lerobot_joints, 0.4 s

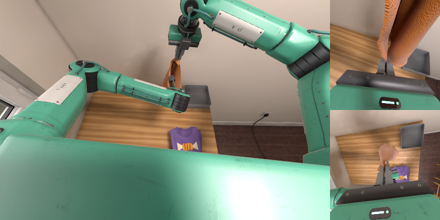R joints 86 21 -77 96 -97 92 65, 601 0 490, 12 15 -98, 15 -98 -13, 4. L joints 69 15 -104 106 21 -99 110, 569 25 273, 71 23 -67, 26 -96 -6, 3. Torso joints 881. Base. Head 6 60. Camera 124 7 855, 49 5 -87, 10 -99 0
{"right_j1.pos": 86.2, "right_j2.pos": 20.9, "right_j3.pos": -76.8, "right_j4.pos": 95.7, "right_j5.pos": -97.1, "right_j6.pos": 91.5, "right_j7.pos": 65.3, "right_grip.pos": 3, "left_j1.pos": 69.3, "left_j2.pos": 15.2, "left_j3.pos": -103.7, "left_j4.pos": 105.9, "left_j5.pos": 21.1, "left_j6.pos": -99.2, "left_j7.pos": 110.2, "left_grip.pos": 3, "t1.pos": 881.3, "forward.pos": 0.0, "left.pos": 0.0, "turn_left.pos": 0.0, "pan.pos": 5.9, "tilt.pos": 59.9}

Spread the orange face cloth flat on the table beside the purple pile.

{"right_j1.pos": 85.4, "right_j2.pos": 20.6, "right_j3.pos": -77.5, "right_j4.pos": 94.8, "right_j5.pos": -97.8, "right_j6.pos": 90.5, "right_j7.pos": 61.1, "right_grip.pos": 0, "left_j1.pos": 72.3, "left_j2.pos": 20.4, "left_j3.pos": -106.1, "left_j4.pos": 109.2, "left_j5.pos": 23.6, "left_j6.pos": -93.2, "left_j7.pos": 102.4, "left_grip.pos": 3, "t1.pos": 881.0, "forward.pos": 0.0, "left.pos": 0.0, "turn_left.pos": 0.0, "pan.pos": 5.9, "tilt.pos": 59.9}
